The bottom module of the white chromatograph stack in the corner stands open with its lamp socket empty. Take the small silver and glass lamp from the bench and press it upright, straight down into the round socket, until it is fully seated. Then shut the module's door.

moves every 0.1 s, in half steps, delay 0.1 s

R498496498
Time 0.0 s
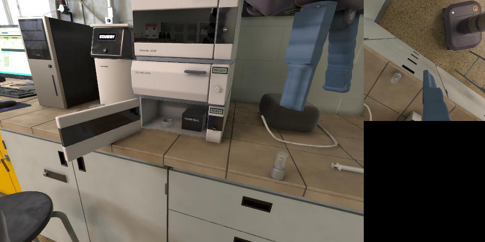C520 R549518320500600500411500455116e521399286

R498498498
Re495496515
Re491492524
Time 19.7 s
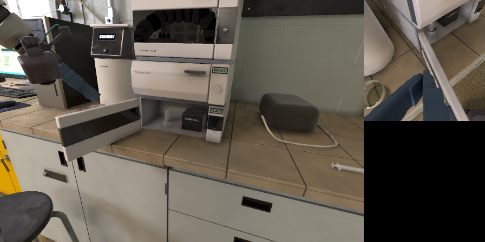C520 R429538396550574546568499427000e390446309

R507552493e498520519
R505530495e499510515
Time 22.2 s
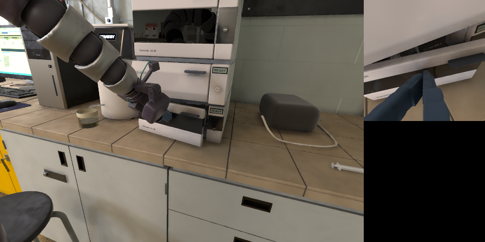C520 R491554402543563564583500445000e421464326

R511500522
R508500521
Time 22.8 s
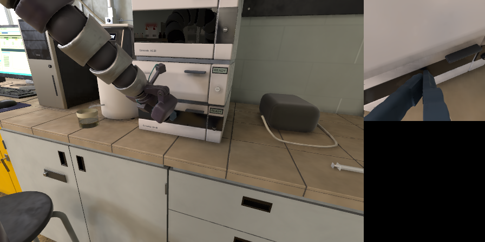C520 R495555409542562566584500446000e428465330

hold
R498496490e496494501
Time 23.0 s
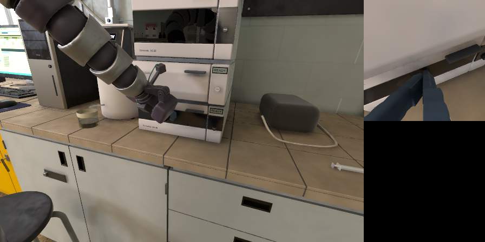C520 R495555409542562566584500446000e428465330

R493494477500500500540e491484504
R487490456496500501540
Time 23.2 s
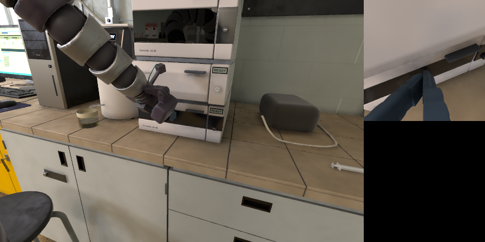C520 R494555408542562567584500446000e428465330

R480488441493500504540
R476484425489500506540
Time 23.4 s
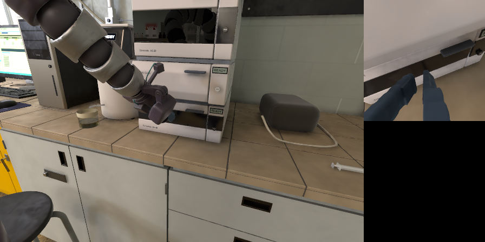C520 R493554402541563566585500447026e427462330

R473486418486502509534
R472488416482502510500e514424481
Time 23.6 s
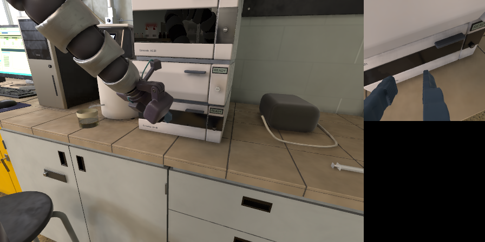C520 R490553394539567563585500447062e425456328

R473488426484502510500e521428481
R481490449487502507500
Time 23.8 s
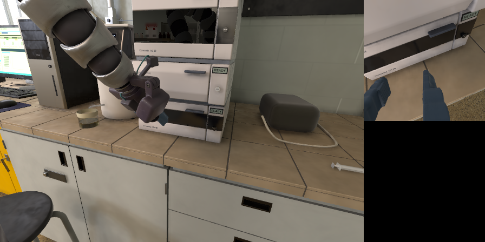C520 R487552385537572559585500447071e426449326

R487494468491500506500
R496496482
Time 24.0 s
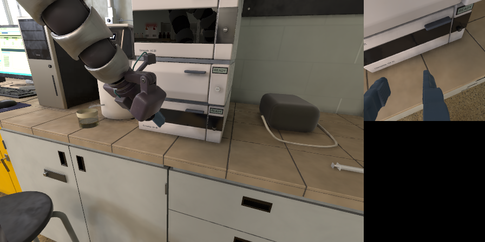C520 R485551381536574557585500447071e428444324

R500496492
hold
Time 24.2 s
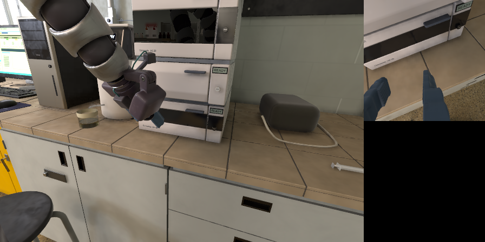C520 R485551380535575556585501447071e429442323

hold
hold
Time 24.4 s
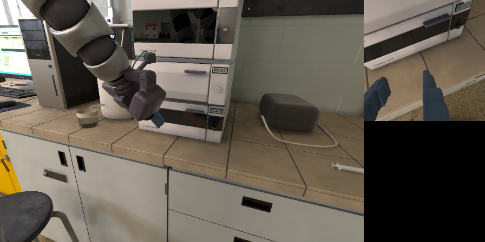C520 R485551380535576556585501447071e429441323

hold
hold
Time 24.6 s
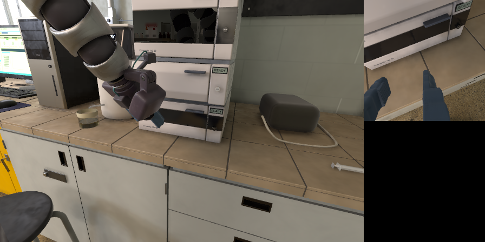C520 R485551380535576555585500447071e429441323

hold
hold
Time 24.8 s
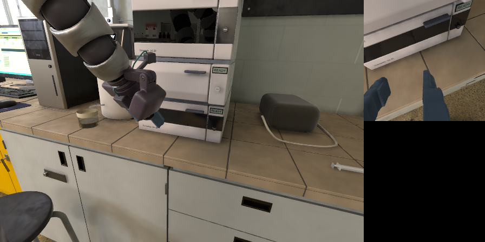C520 R485551380535576555585500447071e429441323

hold
hold
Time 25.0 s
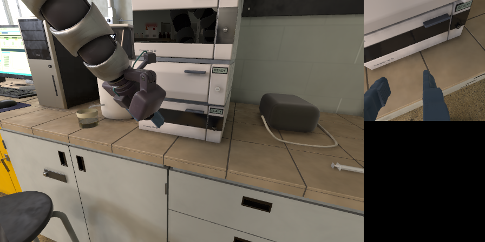C520 R485551380535576555585500447071e429441323

done
